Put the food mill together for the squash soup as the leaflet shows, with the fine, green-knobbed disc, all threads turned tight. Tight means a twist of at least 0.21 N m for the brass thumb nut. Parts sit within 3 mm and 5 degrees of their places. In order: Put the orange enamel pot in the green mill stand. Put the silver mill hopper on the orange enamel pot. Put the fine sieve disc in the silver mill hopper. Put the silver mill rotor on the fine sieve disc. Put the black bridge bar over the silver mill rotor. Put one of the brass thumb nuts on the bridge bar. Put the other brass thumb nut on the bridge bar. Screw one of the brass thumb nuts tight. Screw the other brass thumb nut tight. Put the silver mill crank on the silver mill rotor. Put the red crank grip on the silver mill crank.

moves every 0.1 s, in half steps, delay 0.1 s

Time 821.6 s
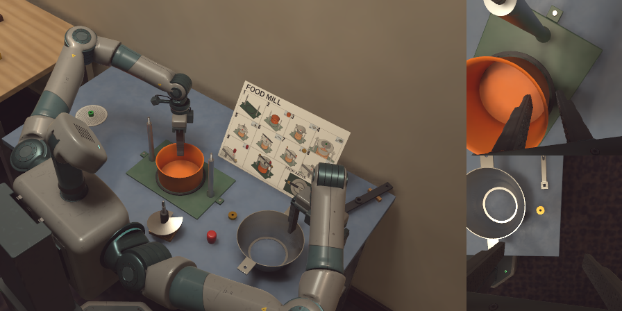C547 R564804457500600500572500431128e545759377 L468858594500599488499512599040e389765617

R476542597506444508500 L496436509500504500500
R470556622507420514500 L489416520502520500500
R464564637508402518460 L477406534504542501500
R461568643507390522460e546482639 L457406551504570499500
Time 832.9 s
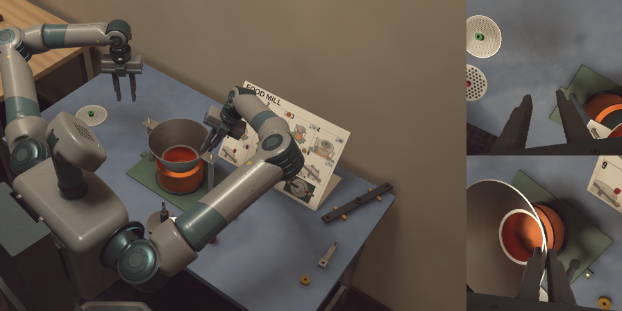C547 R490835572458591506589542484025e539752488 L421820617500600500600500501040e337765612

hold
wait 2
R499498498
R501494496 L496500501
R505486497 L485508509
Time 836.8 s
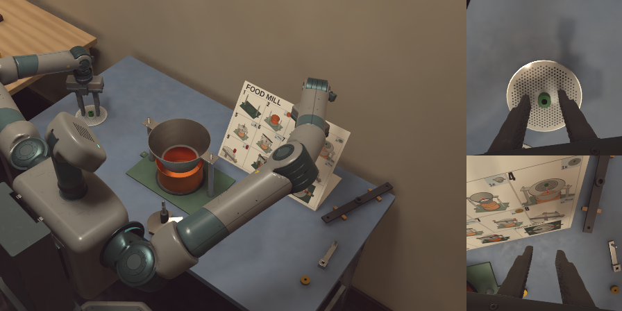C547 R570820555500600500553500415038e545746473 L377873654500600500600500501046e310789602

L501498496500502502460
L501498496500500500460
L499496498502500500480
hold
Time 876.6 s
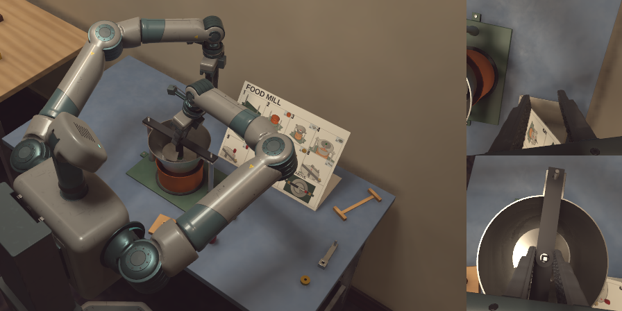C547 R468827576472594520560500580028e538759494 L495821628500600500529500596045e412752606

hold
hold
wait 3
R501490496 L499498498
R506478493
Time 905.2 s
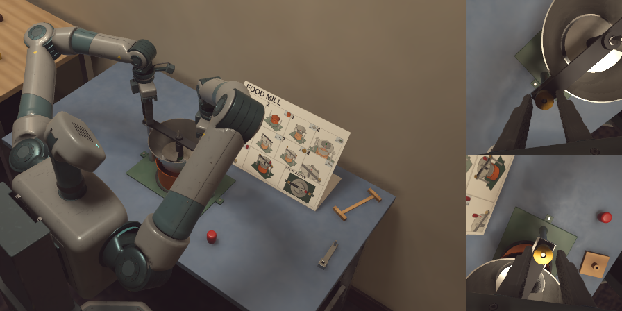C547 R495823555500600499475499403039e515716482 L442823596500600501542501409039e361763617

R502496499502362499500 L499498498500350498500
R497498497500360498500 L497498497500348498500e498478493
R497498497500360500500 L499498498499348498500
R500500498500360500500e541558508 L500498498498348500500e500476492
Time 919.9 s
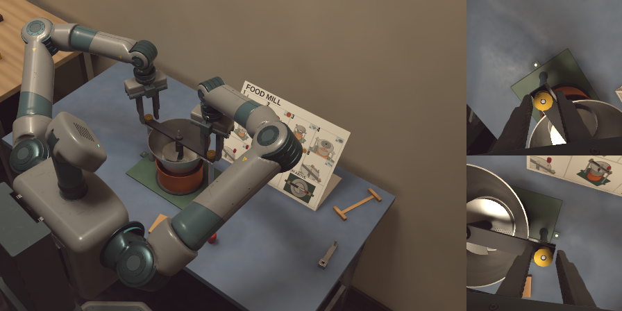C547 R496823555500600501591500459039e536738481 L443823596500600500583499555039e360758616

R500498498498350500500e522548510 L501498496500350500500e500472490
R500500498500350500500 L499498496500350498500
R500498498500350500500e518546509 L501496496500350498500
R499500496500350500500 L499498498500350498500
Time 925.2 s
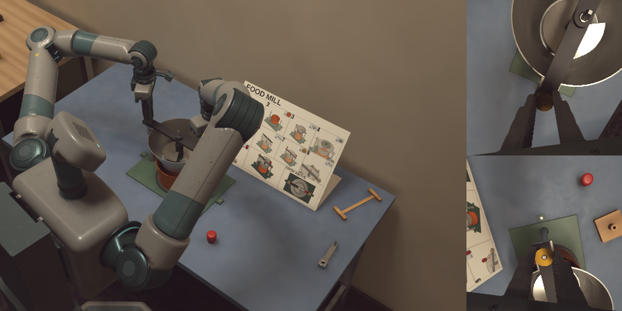C547 R496824555500600500415500448027e511713482 L442824596500600500491500400027e362767618

hold
R501498496500500498512 L503498497500500500512
hold
hold
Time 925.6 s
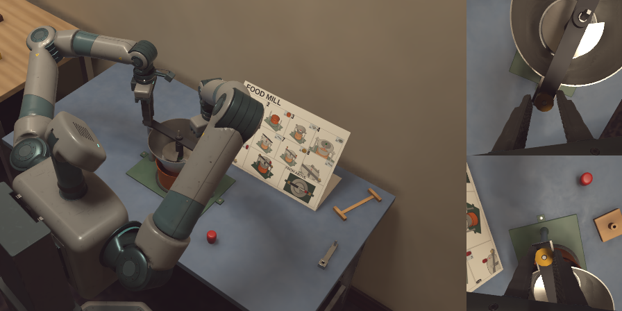C547 R496824555500600500414500448039e510713482 L443824596500600500491500400039e362767618

L499498498
R500498498500490500500e501506504 L499498498502490500500
R499500498500448500500e526520502 L499498498502448500500e499490498
R499500496500402500500e569552496 L500498498500402500500
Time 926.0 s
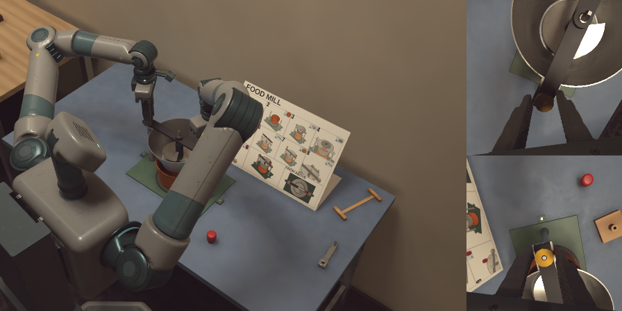C547 R496824555500600500416500446039e510713482 L443824596500600500493500400039e362767618

R501500496500368500500 L501498496500368500500
R503498497500354500500 L501498496500352500500e497480495
R502498499500350500500 L501498496500348498500
R500498498500348500500 L499498498500348498500
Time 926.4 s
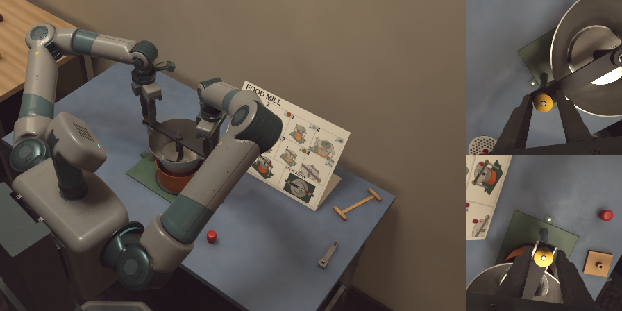C547 R496824555500600500471500404039e521721481 L443824596500600500560500420039e361764618

R499498498500348500500e555564503 L497496497500348498500e497480495
R500498498500348500500 L499498498498348500500
R501498496500348500500e540556506 L501496496500346500500e500474492
R501498496500348500500 L501498496500346500500
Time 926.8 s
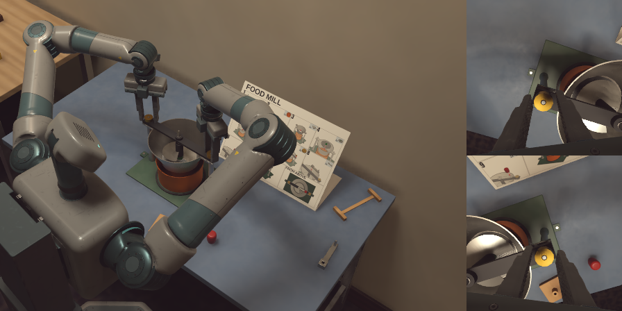C547 R496824555500600500553500415039e531731481 L442824596500600500600500493039e360761617

R501500496500348498500e533554508 L500498498500348498500e500476492
R500500498500348498500 L500498498500348498500
R499500498500348498500e526552511 L499498498500348498500e498476493
R499498498498348500500 L499498498500348498500
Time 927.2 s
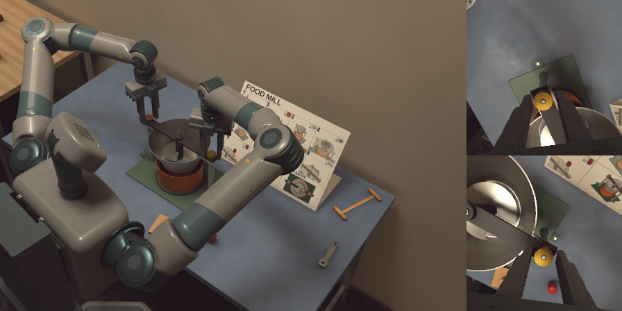C547 R496824555500600501599500485039e537740481 L443824596500600501571499571039e360757616

R500498498498348500500e522550510 L501496496500348498500e500474492
R501498496500348500500 L501498496500348500500
R501500496500346500500e517546508 L501498496498346500500e502474490
R501500496500346500500 L499498498500346500500
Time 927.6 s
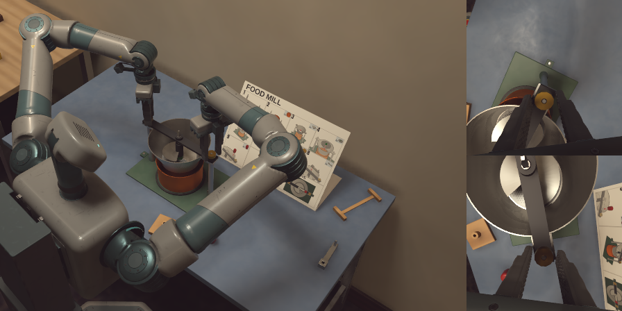C547 R496824555500600500576500565039e540748483 L443824596500600501493499600039e360753614

R499498498500346498500e512542509 L499496498500346498500
R499498498500348498500 L499496498500348498500
R499498498500348500500e510538509 L499498496500348498500e503470488
R500498498500358500500 L501498496500358500500
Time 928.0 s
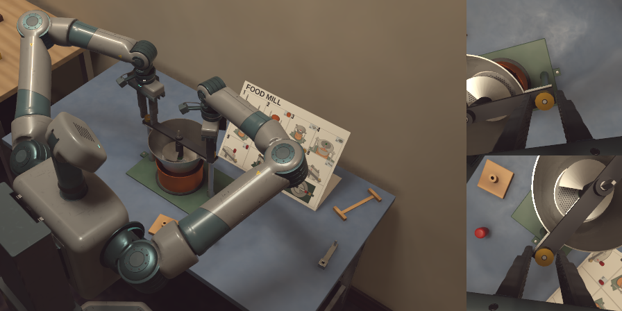C547 R496824555500600500501500600039e543755484 L442824596500600500420500560039e359749612

R500498498500400500500 L500498498500400500500
R501500496500446500461 L500498498500446500461
hold
L499498498
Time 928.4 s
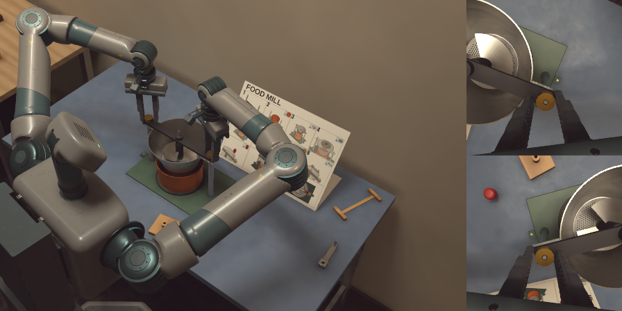C547 R496824555500600500449500586027e544759485 L442824596500600500401500510028e359746611

hold
R499498496500510500500 L503498497500510500500
R499498496500548500500 L503498497500544500500
R499498496500592500500e493478496 L503498497500584500500e504516507
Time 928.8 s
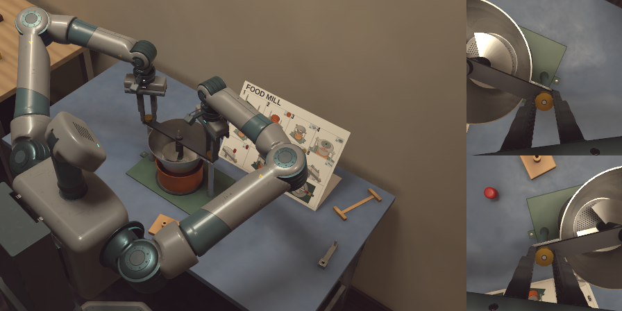C547 R496824555500600500450500587027e544759485 L442824596500600500401500512027e359745611

R499498498502624500500 L503498497500614500500
R499498498502638500500e489464495 L503498497502628500500
R499498498502642500500 L503498497502632500500
R499498498502642500500e487462495 L503498497500632500500
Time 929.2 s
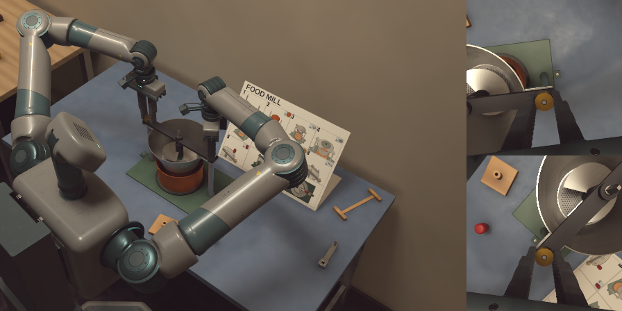C547 R496824555500600500514500599027e543755484 L442824596500600500424500565027e359748612

R500498498502642500500 L503498497500634500500e506524510
R500498498502642500500 L503498497500634500500
R500498498500644500500e482462498 L503498497500634500500
R500498498500644500500 L503498497500632500500
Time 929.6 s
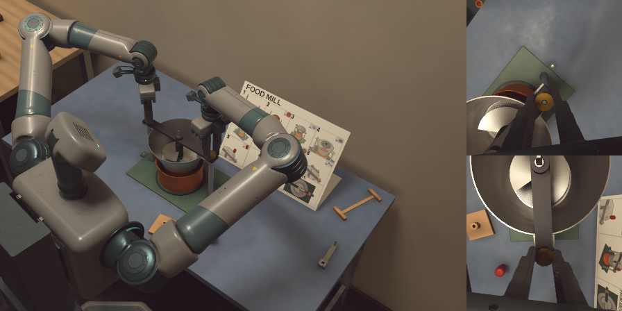C547 R496824555500600500581500559027e541749483 L442824596500600500488500599027e360752614

R500498498500644500500e478456499 L503498497500632500500e506520508
R500498498500642500500 L503498497500634500500
R500498498500642500500e472454497 L503498497500634500500
R500498498500642500500 L503498497500634500500
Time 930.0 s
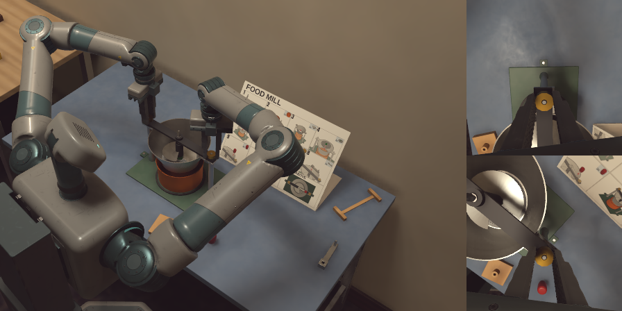C547 R496824555500600500599500483027e538742482 L442824596500600500557500582027e360756615

R500498498500644500500e467452498 L503498497500632500500e506520508
R500498498500640500500 L503498497500630500500
R500498498500622500500 L503498497500616500500
R500498498500604500500e470464503 L503498497502602500500e507514504
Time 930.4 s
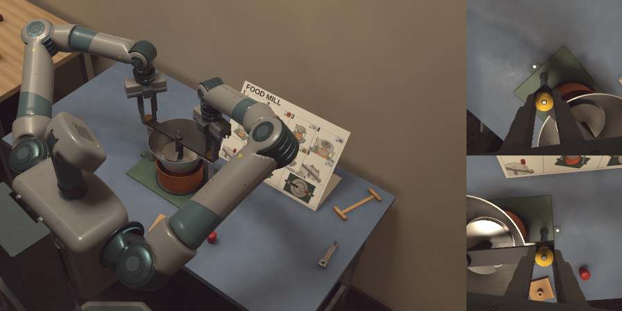C547 R496824555500600500557500418027e533734481 L442824596500600500597500523027e360759616

R501498496500590498500 L503498497502592500500
R501498496500586498500 L503498497502588500500
R501498496500584500500 L503498497500586500500
R501498496500578500500e472472504 L503498497500580500500e507510504
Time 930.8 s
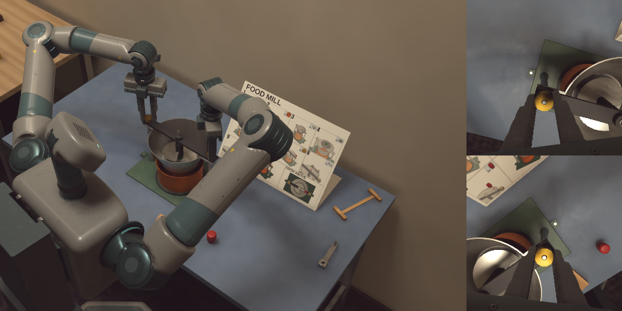C547 R496824555500600500509500400027e528728481 L442824596500600500596500473027e360761617

R501498496500556500500 L503498497500558500500
hold
hold
R503498497
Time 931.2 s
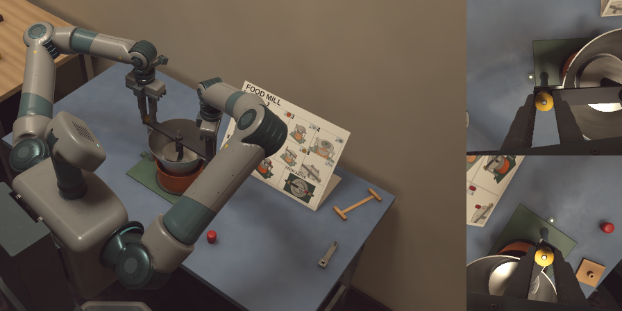C547 R496824555500600500480500402028e525724481 L442824596500600500585500447028e361763617

hold
L501498496500500500500
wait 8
R503498497500502498519 L501498496500500500520
hold
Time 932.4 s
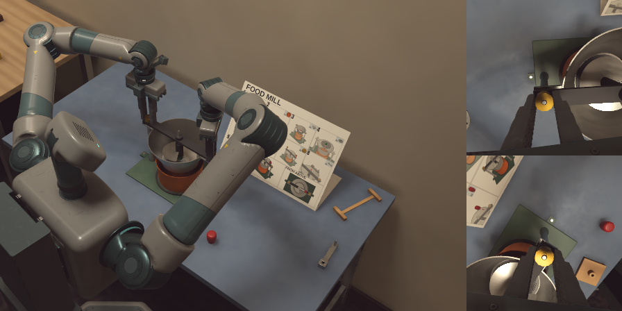C547 R496824555500600500479500402028e525724481 L442824596500600500585500447027e361763617

hold
R499498498
hold
hold
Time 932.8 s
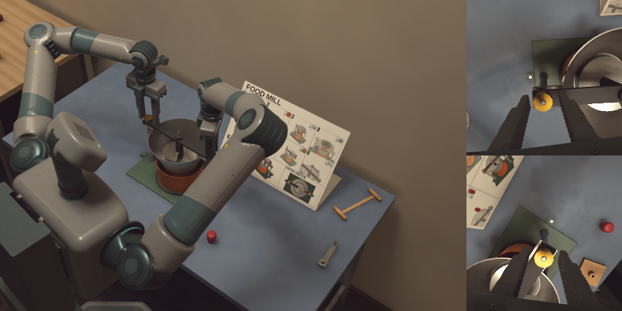C547 R496824555501600500478500402047e524724481 L442824595500600500585500447047e361763617

hold
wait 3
L501498496502504500500
L501496496502506500500
hold
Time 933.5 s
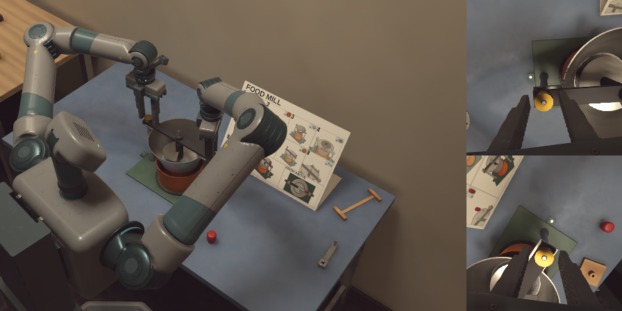C547 R496824555501600500478500402047e524724481 L442824596500600500584500446047e361763617

hold
hold
R499488496 L501488496
R501474496500496500500 L501474496
R508454492502480500500 L497452495500502498500
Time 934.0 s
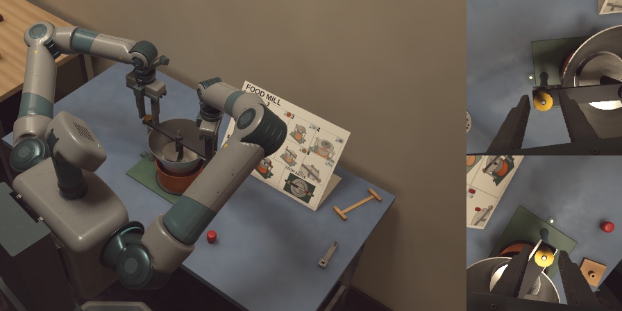C547 R496824555501600500478500402047e524724481 L442824595500600501583500445047e361762617

R518440486502458500500 L488438491500506500500
R541444469500428500500e546516454 L462448480500516500500
R563458452500402500500e566532440 L436472468500524500500
R581482437500384500500e581550429 L415506461500528500500
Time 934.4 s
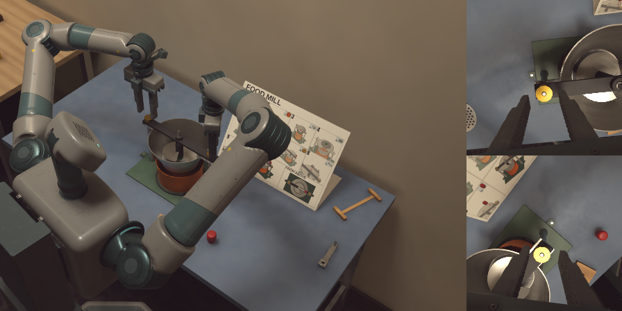C547 R499816553501600501497501400047e527723476 L441816595500600500582500442047e360760616

R589500431500378500500e584562424 L409528461500526500500
R591516430498376500500e582570425 L422534466500518502500
R590526427498374500503e576574426 L444530476
R590536425498374500500e572576425 L469518484498504501500
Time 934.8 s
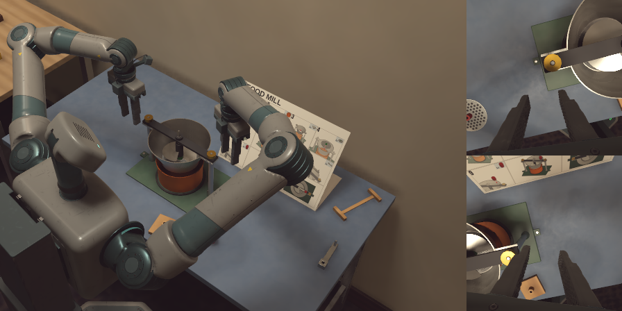C547 R512814544500600501559501419047e541732464 L427818589501600501572500431047e347763615

R590540425500374500500e565576421 L485508492
R593544424500374498500e559578420
R593546424500374498500e551578418
R591548421500374498500e545576418
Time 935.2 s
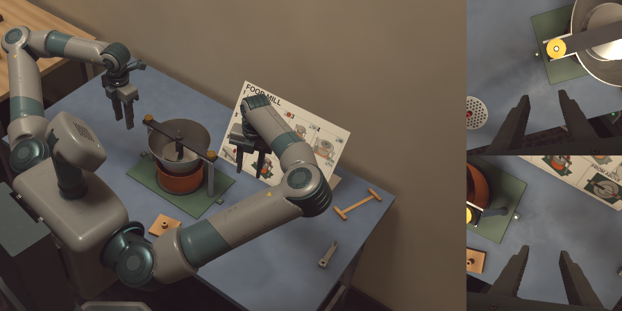C547 R527820532499600501597501477050e552744450 L423821587501600500571499430047e344765615

R593550422500374498500e538576421
R591550421500374498500e530568419
R593552422500374498500
R591550423500376498500
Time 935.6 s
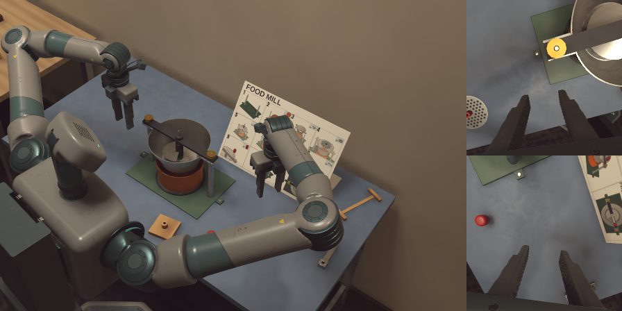C547 R543829520499600501589500546050e559756436 L423821587500600500571499430047e343765615

R588552425500378498500
R588552427499380498500e510556434
R585552428499380498500e505548437
R585552428500380498500e502544441
